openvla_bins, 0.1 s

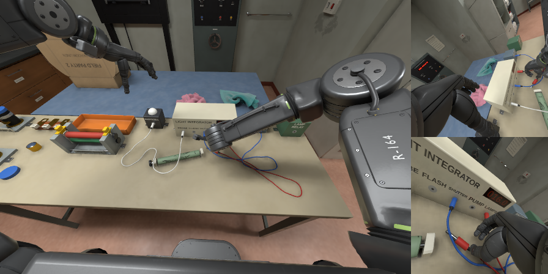R 62 44 600, -4 63 77, 44 -68 58, 17, tips 13 26 103, 19 55 105, 5 56 104, -8 34 55, -18 33 50. L -197 -166 420, 8 63 77, -65 62 -44, 81, tips 13 10 103, 18 -89 104, 3 -90 105, -11 -90 102, -24 -88 86. Base. Camera 522, 0 -66 -75

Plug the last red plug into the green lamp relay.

127 130 131 128 128 128 38 128 128 128 128 128 128 128 128 128 128 128 128 127 128 128 128 128 128 128 128 128 255 128 128 128 128 128 128 128 128 128 128 128 128 128 128 128 128 128 128
